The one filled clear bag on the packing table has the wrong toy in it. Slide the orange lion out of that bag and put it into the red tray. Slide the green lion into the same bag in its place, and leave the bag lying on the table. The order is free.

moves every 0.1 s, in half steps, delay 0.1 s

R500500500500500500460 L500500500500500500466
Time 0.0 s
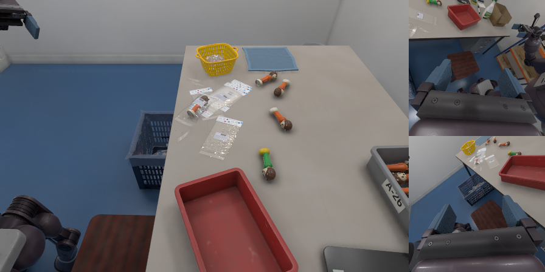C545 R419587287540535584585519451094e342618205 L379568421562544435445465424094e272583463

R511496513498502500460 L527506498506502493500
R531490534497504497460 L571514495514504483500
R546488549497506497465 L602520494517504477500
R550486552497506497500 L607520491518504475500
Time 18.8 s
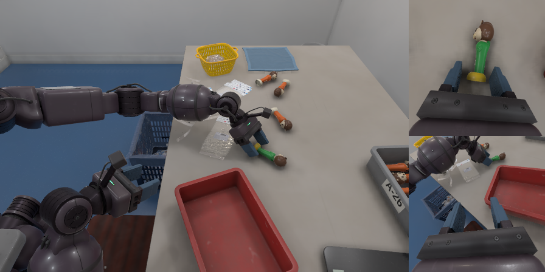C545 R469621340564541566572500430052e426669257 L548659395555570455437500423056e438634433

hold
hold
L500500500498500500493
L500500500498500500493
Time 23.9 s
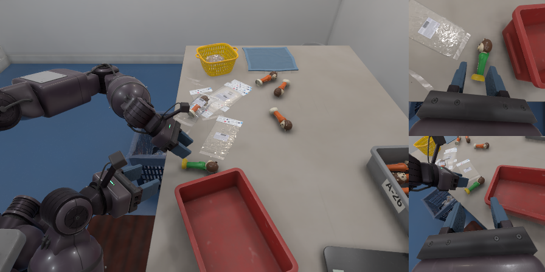C545 R469621340564541566572500430052e426669257 L490646387569571487493489401040e411629462

L513482558465484509500
L513484558467484509497
L515484559467484509500
L515484559467484511500
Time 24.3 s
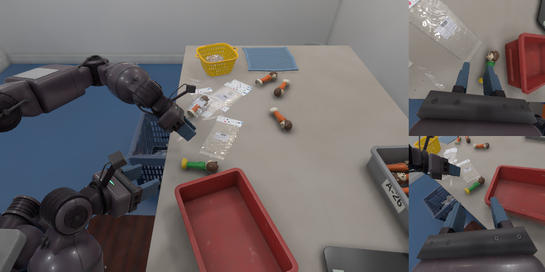C545 R469621340564541566572500430052e426669257 L493642399566571477507464407030e402624468

L513484560467482511500
L510486564467482509500
L505490569467484509500
L499496576467484509500
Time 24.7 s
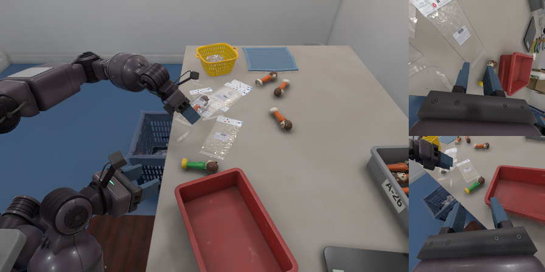C545 R469621340564541566572500430052e426669257 L495638413565569468522443421030e394623472

L496500583470484507500
L489504592472484508500
L484508597471486510500
L481510602469486509500
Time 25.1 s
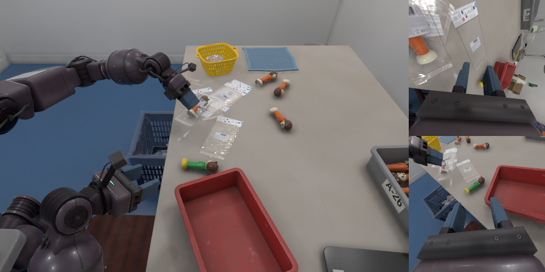C545 R469621340564541566572500430052e426669257 L494638432565565460534428439030e384629474

L481512604470484507500
L480512606472484508500
L480512598474486508500
L489508559483492504500
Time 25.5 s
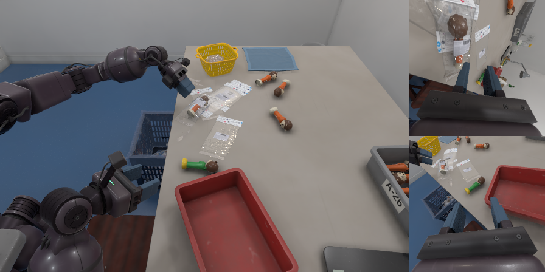C545 R469621340564541566572500430052e426669257 L489641454566559453544419461030e376637473

L498504520
hold
L500500498
hold
hold
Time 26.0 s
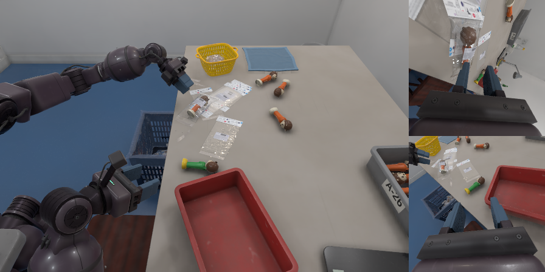C545 R469621340564541566572500430052e426669257 L488642460566557451546418467030e374639473

L500500498
hold
L500500498
hold
hold
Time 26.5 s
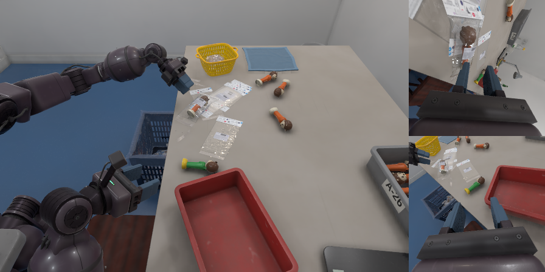C545 R469621340564541566572500430052e426669257 L488642459566557451546418466030e374639473

hold
L500502500
L498506500500498502500
L498510500
L497512497
L497512497
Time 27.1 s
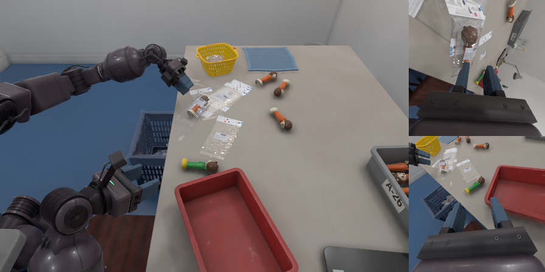C545 R469621340564541566572500430052e426669257 L488643459566557452547418467030e374639473

L496512499
L498512500
L498512500
L498510500
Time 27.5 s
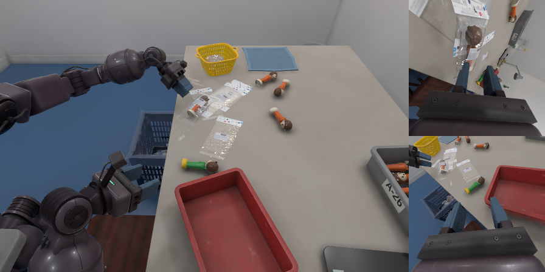C545 R469621340564541565572500430052e426669257 L487645459566558452547418467030e373640473

L497510497
L497510497
L496510499500498500500
L498510500
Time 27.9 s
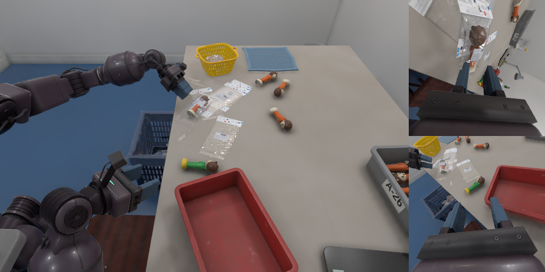C545 R469621340564541566572500430052e426669257 L486648458566558452547418467030e372641472

L498512498
L498512498
L496512499
L498510500
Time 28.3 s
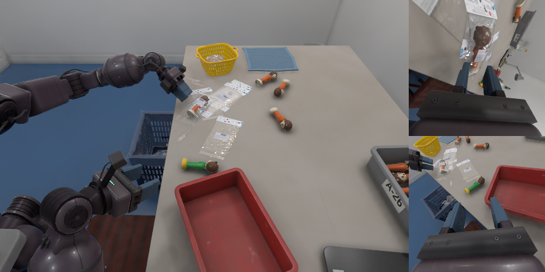C545 R469621340564541566572500430052e426669257 L486650458567558453547418467030e371643472

L500512500
L500512500e499512494
L498512500
L498510500
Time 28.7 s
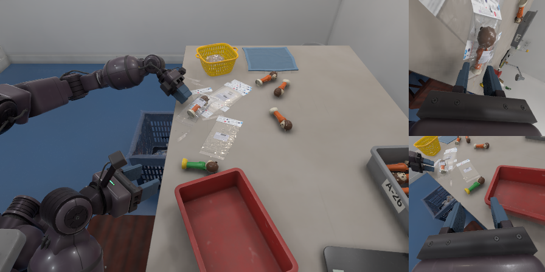C545 R469621340564541566572500430052e426669257 L486653458567558453547418467030e370644471

L500512500
L500512500
L500512500
L500510500
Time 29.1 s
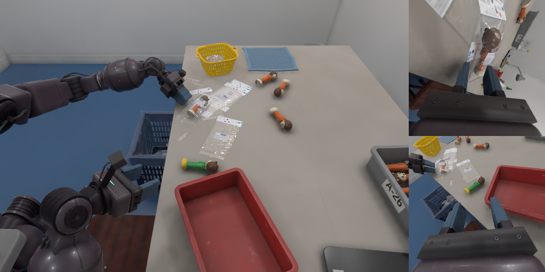C545 R469621340564541566572500430052e426669257 L485655458567558453547418467030e370646471

L500510500
L500512500
L500512500
L500512500
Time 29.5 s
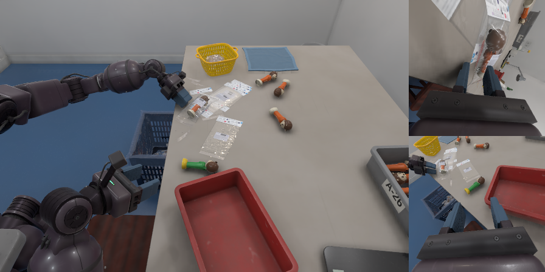C545 R469621340564541565572500430052e426669257 L485657458567558453547418467030e370647470

L500500500
hold
hold
hold
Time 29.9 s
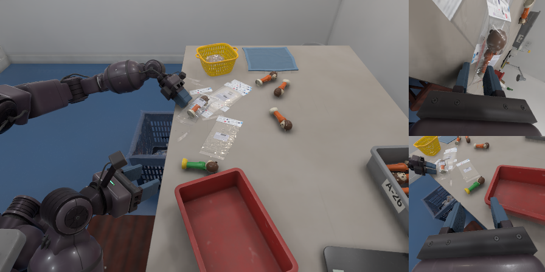C545 R469621340564541565572500430052e426669257 L485657458567557453547418467030e370647470

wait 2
L502500498
L505498497
L507498495
L510498494
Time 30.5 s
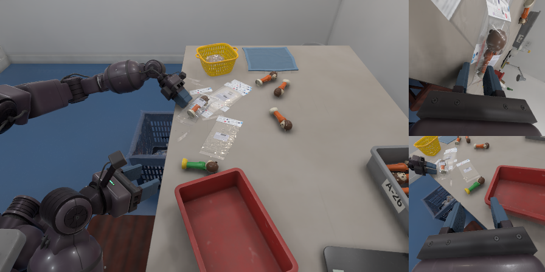C545 R469621340564541566572500430052e426669257 L486657457567558453547418467030e370647470

L512500492
L510502492
L505500495
hold
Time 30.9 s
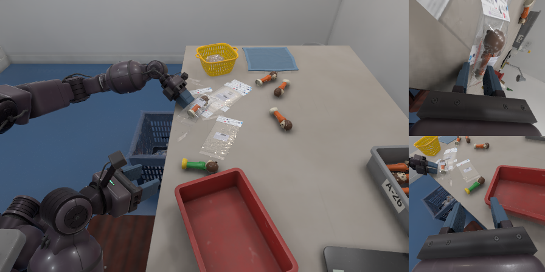C545 R469621340564541566572500430052e426669257 L488657456567558452547418467030e372646470

hold
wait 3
L500500502
hold
hold
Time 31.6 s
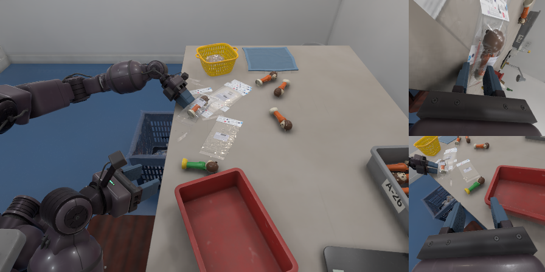C545 R469621340564541566572500430052e426669257 L488657456567558453547418467030e372646470

hold
L502500498
L505500497
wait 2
L500502500502500500470
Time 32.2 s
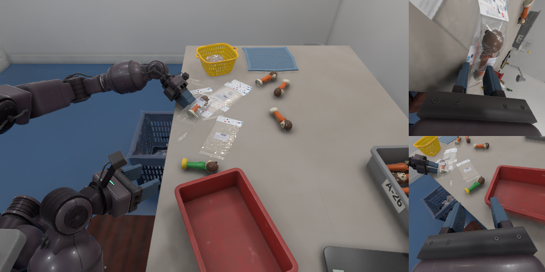C545 R469621340564541566572500430052e426669257 L489657455567558453547418467030e373646470

hold
L500500500
hold
hold
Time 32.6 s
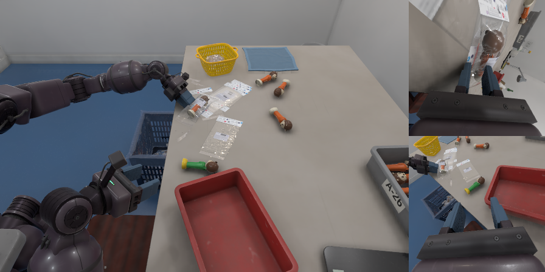C545 R469621340564541566572500430052e426669257 L489657455567558453547419467018e373646470

hold
L500496500
L507472495
L512446490
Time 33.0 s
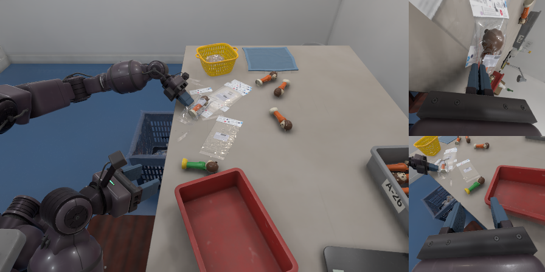C545 R469621340564541566572500430052e426669257 L489657455566558453547419467002e373646470

L515432487
L515434487
L515436487
L513438487e524476503
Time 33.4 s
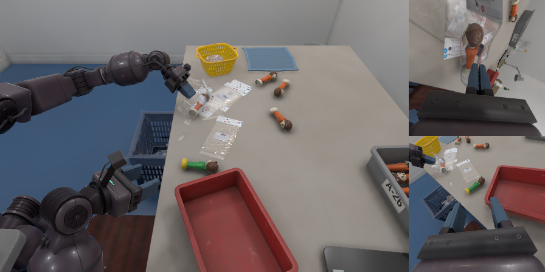C545 R469621340564541566572500430052e426669257 L492644453567558453548419466002e377638473

L509448486501506494500e518486500
L506462483505512487500e511496498
L500478482510516482500e501510496
L494488480514520476500
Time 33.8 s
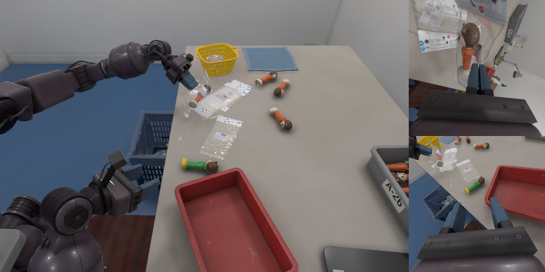C545 R469621340564541566572500430052e426669257 L494633450567556451542417463002e381635473

L492496480514524474500
L493496478514524474500
L493496478514524476500
L490496479514524476500
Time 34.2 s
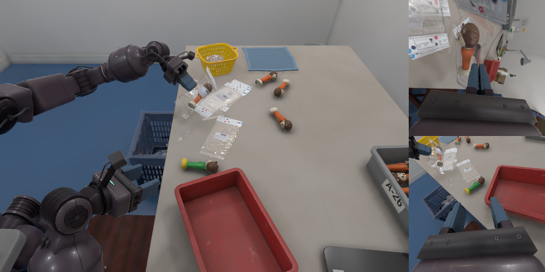C545 R469621340564541565572500430052e426669257 L493631445568549446520416449002e381640471

L490498479514524474500
L491498477514522474500
L493498478514522476500
L493498478514524476500
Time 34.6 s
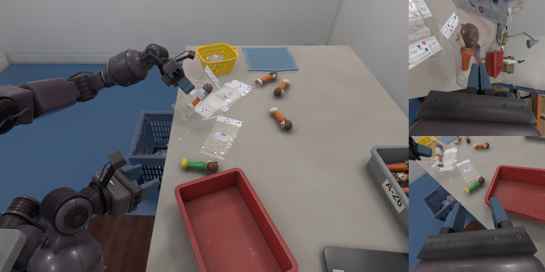C545 R469621340564541566572500430052e426669257 L491631441566543439495421439002e381645469

L491500477514522474500
L490502479512520472500
L492502480513518470500
L495502478513518470500
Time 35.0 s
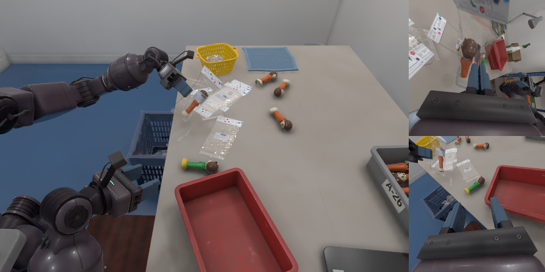C545 R469621340564541565572500430052e426669257 L489631436563537432470431434002e381650466

L493502478511518470500
L493502478511516470500
L492504480511516470500
L492504480511516470500e508532475
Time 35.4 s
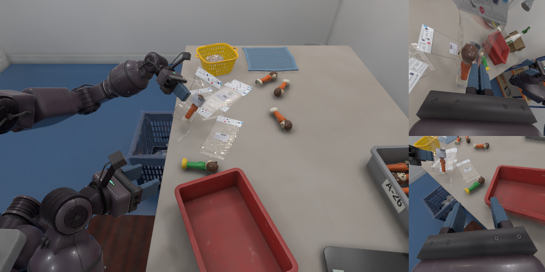C545 R469621340564541565572500430052e426669257 L488631431562530427447446434002e382656462

L492504480513516470500
L493504478513516470500
L493504478511518470500
L492506480511516472500
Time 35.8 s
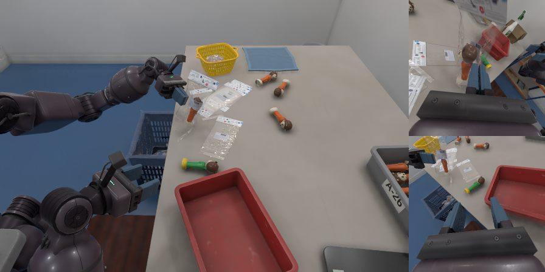C545 R469621340564541565572500430052e426669257 L486632427558523422430467437002e383662458

L497504487506510483500
hold
hold
hold
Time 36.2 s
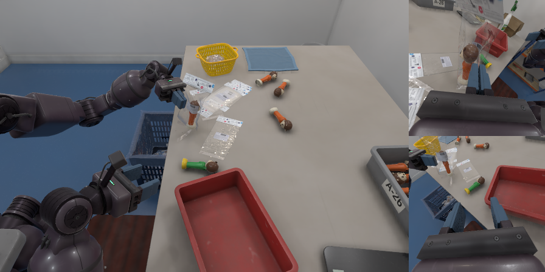C545 R469621340564541566572500430052e426669257 L485633424555519418421479442002e384665455

R509508535504496501500 L498486491
R516516567510492500500 L496470481
R518520582513492499500 L495462478
R519520580513492499500 L495462476500500498500
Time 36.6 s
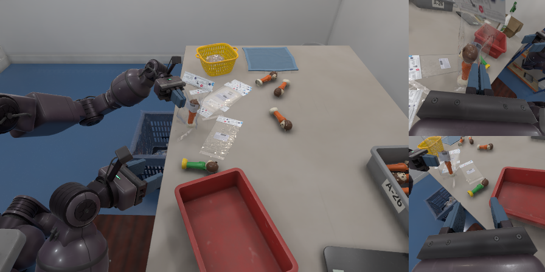C545 R471623347562539569574503432052e426669261 L485630422555519419421479442002e385664456

R519518580512490501500 L495462478
R519518580512490501500 L495464478e514488503
R517518580512492501500 L495464476e516488504
R517518580513492499500 L495464476e515486505
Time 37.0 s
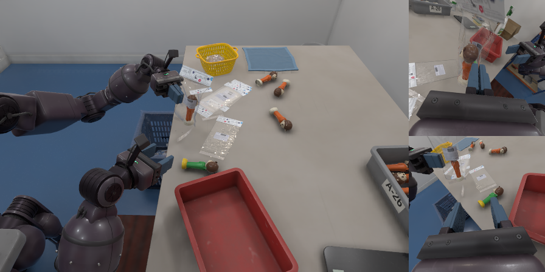C545 R475627365557532576578509438052e424671272 L484621417555519419421480442002e387661457

R519520580513492499500 L495464476e515484505
R519520580512490501500 L495464478
R519518580512490501500 L497478487
R519518580514492501500
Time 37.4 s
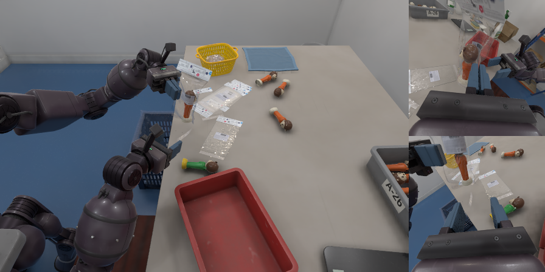C545 R479631382551525582582514444052e423670282 L483613412555519419421480442002e390658459

R519520578515492499500
R517516571513492499500
R511510543
R502504517502498500500
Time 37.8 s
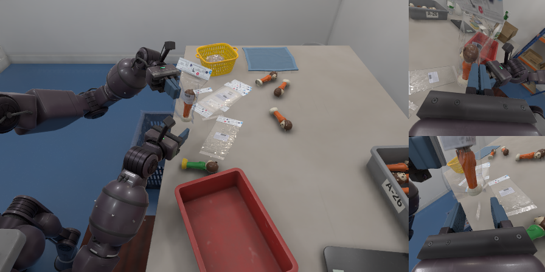C545 R483635399546517587585519451052e423666292 L483613411555519419421480442002e390657459

hold
hold
R508502510500500498500
R516504522
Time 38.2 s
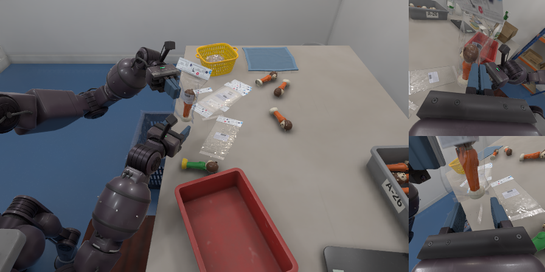C545 R483635401545517588585520452052e424666294 L483613411555519419421480442002e390657459

R516504528498500498500
R515504526499500496500
R515504524 L500498500
R515506524501502496500
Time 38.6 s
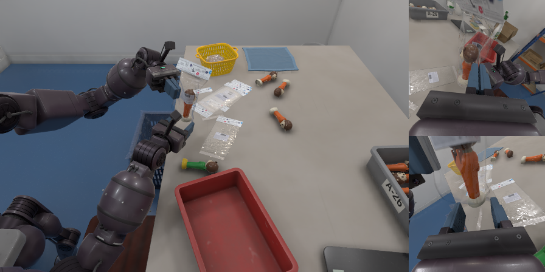C545 R487636406545516588586518452052e425662298 L483613411555519419421480442002e390657459

R509502516
R503502505
hold
hold
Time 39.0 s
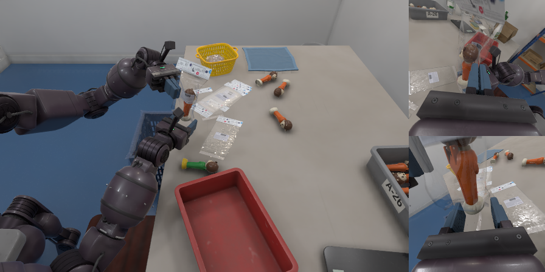C545 R489637410546515587586516452052e425660301 L483613411555519419421480442002e390657459

hold
R500500498500500500493
hold
hold
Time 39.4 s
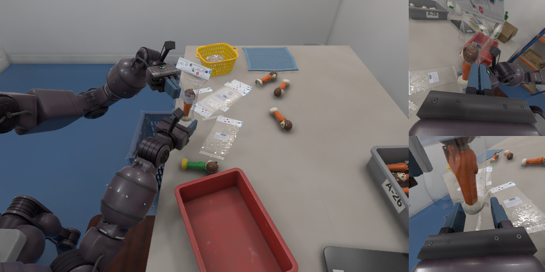C545 R489637409546515587586516452052e425660300 L483613411555519419421480442002e390657459

R500500500500500500493
hold
R500500500500500500493
hold
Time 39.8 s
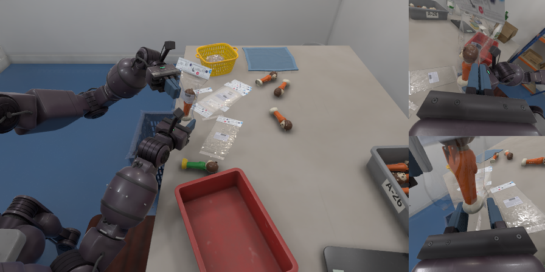C545 R489637409546515587586516452034e425660300 L483613411555519419421480442002e390657459

R500500500500500500493
hold
R500500500500500500493
R500500500500500500504
hold
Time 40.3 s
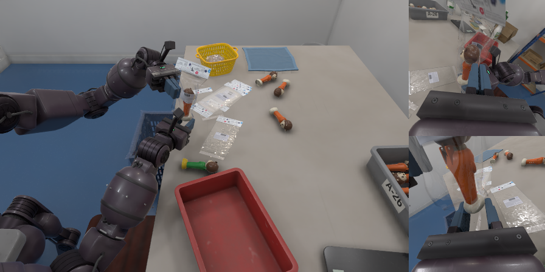C545 R489637409547515587586516451032e425661300 L483613411555519419421480442002e390657459

hold
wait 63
L502488500
L504474499
L504468499
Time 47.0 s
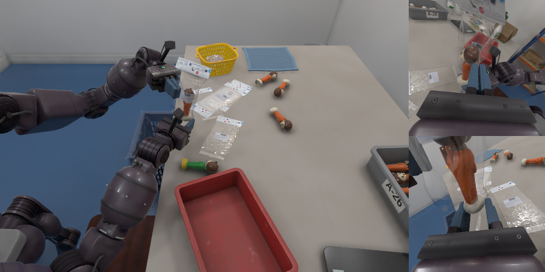C545 R489637409547515587586516451032e425661300 L483612411555519419421480442002e390657459

L504466499
L506456499
L507446497
L507438497
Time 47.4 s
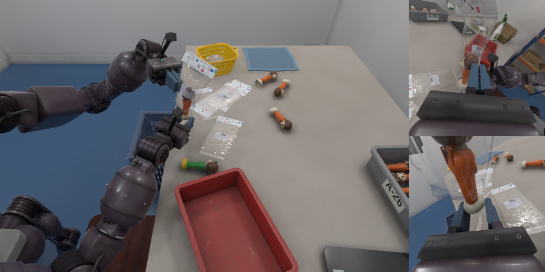C545 R489635410547513588586516452032e425660300 L484605411555521419421480442002e394651461

L509438498
L511446498
L511446498e530462503
L509444498
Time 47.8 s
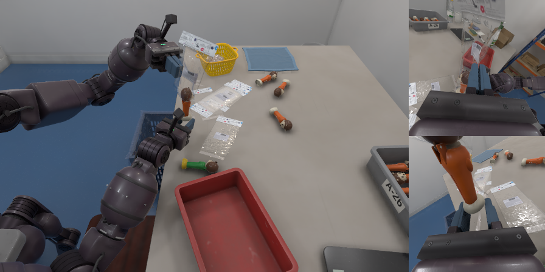C545 R489637409546515587586516451032e425661300 L486592411555519419421480442002e400643463

L509448498
L504468499
L502490498
L502500500
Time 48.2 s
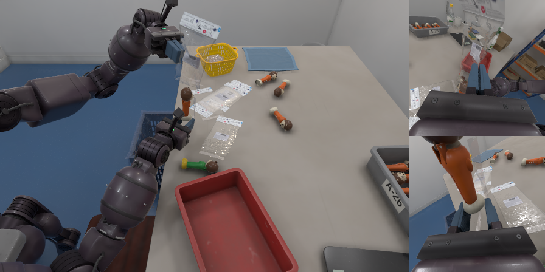C545 R489637409546515587586516452032e425661300 L488582410555519419421480442002e404635464

hold
hold
hold
hold
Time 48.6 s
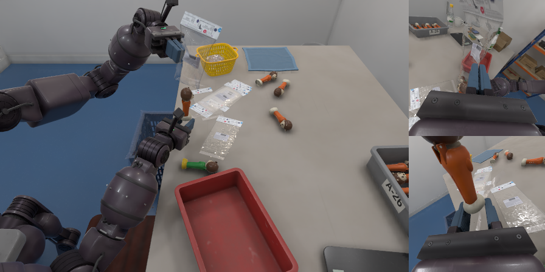C545 R489637409546515587586516451032e425661300 L488582410555519419421480442002e404635464

hold
hold
hold
hold
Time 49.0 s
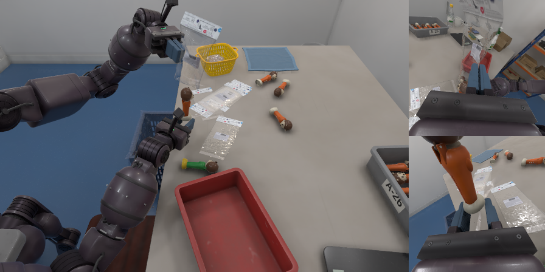C545 R489637409546515587586516451032e425661300 L488582410555519419421480442002e404635464

hold
hold
hold
hold
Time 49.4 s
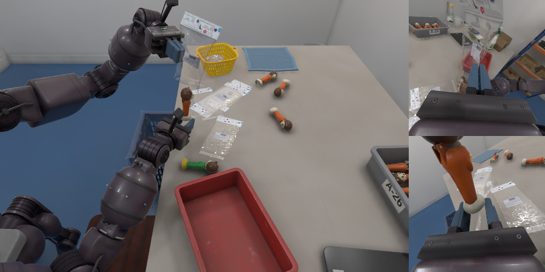C545 R489637409546515587586516451032e425661300 L488582410555519419421480442002e404635464

hold
hold
hold
hold
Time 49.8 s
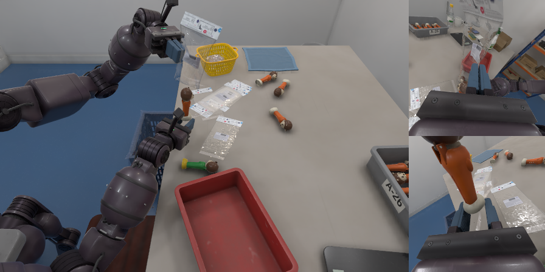C545 R489637409546515587586516451032e425661300 L488582410555519419421480442002e404635464

hold
hold
hold
hold
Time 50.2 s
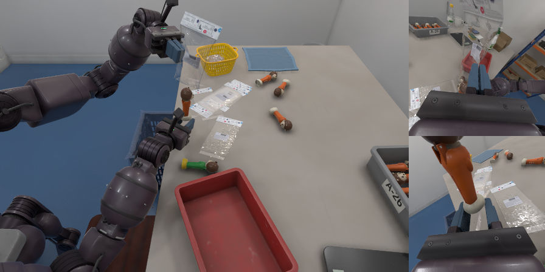C545 R489637409546515587586516451032e425661300 L488582410555519419421480442002e404635464

hold
hold
hold
hold
